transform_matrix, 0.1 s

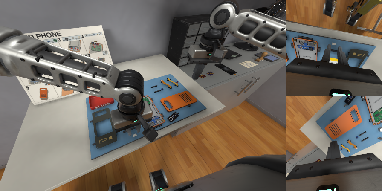R 407 -328 141, 0 0 -100, 24 97 0, 0. L 281 -28 48, 0 3 -100, -12 99 3, 21. Base. Head -15 47. Camera 117 -20 410, 65 -17 -74, -26 -97 0
right matrix: -0.971 0.239 0.001 0.407 0.239 0.971 -0.003 -0.328 -0.002 -0.002 -1.000 0.141; gripper: 0.000
left matrix: -0.993 -0.119 -0.002 0.281 -0.119 0.993 0.026 -0.028 -0.001 0.026 -1.000 0.048; gripper: 0.021
base: 0.000 0.000 0.000
head: -0.260 0.828

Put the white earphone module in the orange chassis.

right matrix: -0.971 0.239 0.001 0.407 0.239 0.971 -0.003 -0.328 -0.001 -0.003 -1.000 0.140
left matrix: -0.977 -0.213 -0.002 0.282 -0.213 0.977 -0.002 -0.028 0.002 -0.001 -1.000 0.047
head: -0.262 0.828
